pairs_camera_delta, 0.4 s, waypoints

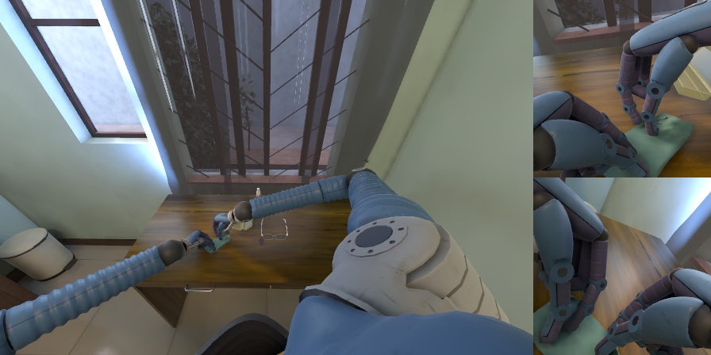R -233 290 877, -24 86 44, -81 -43 40, 0, tips 17 30 144, 15 55 142, 6 35 81, -9 32 70. L -254 324 835, 52 57 64, 36 53 -77, 0, tips 17 -30 144, 16 -55 142, 6 -31 76, -9 -31 71. Camera 767, 0 -81 -59

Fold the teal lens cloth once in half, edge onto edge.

R: position x=+0 y=+1 z=+1 rotation rx=+0.0 ry=+0.1 rz=+0.0 grip=+4 thumb thumb_x=-5 thumb_y=-5 thumb_z=+0 index index_x=+1 index_y=+0 index_z=+0 middle middle_x=+0 middle_y=-1 middle_z=+0 ring ring_x=+0 ring_y=+0 ring_z=+0 | L: position x=+1 y=+3 z=+3 rotation rx=-0.1 ry=+0.0 rz=+0.0 grip=+3 thumb thumb_x=-5 thumb_y=+5 thumb_z=-1 index index_x=-2 index_y=-3 index_z=+1 middle middle_x=+0 middle_y=-2 middle_z=+1 ring ring_x=+0 ring_y=-1 ring_z=-1
